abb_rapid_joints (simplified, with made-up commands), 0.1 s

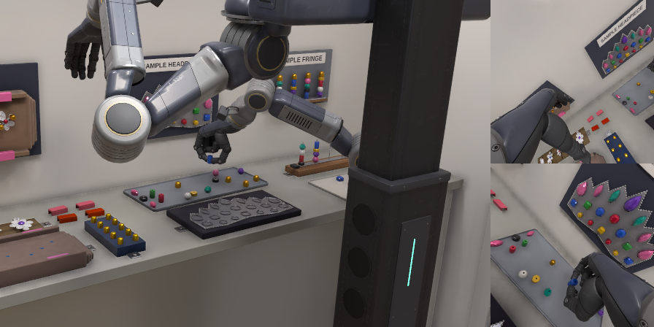R joints -7 21 -43 98 -7 -78 33, 441 67 892, 5 3 -100, 94 33 6, 1, tips 18 34 106, 19 57 108, 6 43 66, -10 41 59, -21 40 53. L joints 91 69 -43 116 79 -104 10, 355 401 1149, 0 0 -100, -100 0 0, 96, tips 15 12 123, 21 -106 124, 4 -106 125, -13 -107 122, -28 -104 102. Torso joints 625. Base. Camera -941 947 1434, 77 -55 -31, -57 -82 6
T_ROB_R: MoveAbsJ [-6.8,20.6,-43.4,98.0,-6.9,-78.2,32.8], v10, fine, tool0;
T_ROB_R: g_MoveTo 1.4;
T_ROB_R: Set_thumb [18.0,33.9,106.1];
T_ROB_R: Set_index [18.9,57.2,107.6];
T_ROB_R: Set_middle [6.2,43.3,66.2];
T_ROB_R: Set_ring [-9.9,40.5,58.8];
T_ROB_R: Set_little [-21.3,40.2,53.4];
T_ROB_L: MoveAbsJ [91.2,69.3,-43.0,116.2,79.3,-104.3,10.1], v10, fine, tool0;
T_ROB_L: g_MoveTo 96.0;
T_ROB_L: Set_thumb [15.0,12.0,123.1];
T_ROB_L: Set_index [21.1,-105.6,124.2];
T_ROB_L: Set_middle [4.0,-106.2,125.3];
T_ROB_L: Set_ring [-12.6,-106.9,121.5];
T_ROB_L: Set_little [-28.2,-104.4,102.2];
Set_torso [625.3];
Set_base [0.0,0.0,0.0];

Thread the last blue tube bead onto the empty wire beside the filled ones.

T_ROB_R: MoveAbsJ [3.2,14.2,-40.4,106.5,-2.6,-79.0,18.9], v400, fine, tool0;
T_ROB_R: g_MoveTo 0.0;
T_ROB_R: Set_thumb [18.5,36.7,104.3];
T_ROB_R: Set_index [19.4,53.5,105.7];
T_ROB_R: Set_middle [6.2,44.3,64.5];
T_ROB_R: Set_ring [-10.0,40.8,58.4];
T_ROB_R: Set_little [-20.9,40.2,53.4];
T_ROB_L: MoveAbsJ [91.2,69.3,-43.0,116.2,79.3,-104.2,10.0], v10, fine, tool0;
